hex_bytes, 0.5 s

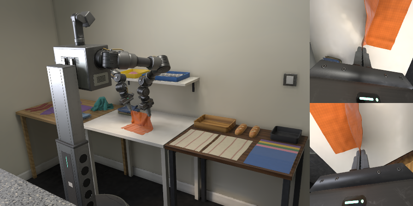R -83 712 2072, 15 97 21, 69 -25 68, 2. L -244 714 2235, 28 96 8, -69 25 -68, 2. Base. Camera 1645, -2 29 96, 100 6 0

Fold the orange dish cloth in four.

7D66858636437FF7C6FFF8159A18509BF7EB805FFF800800800
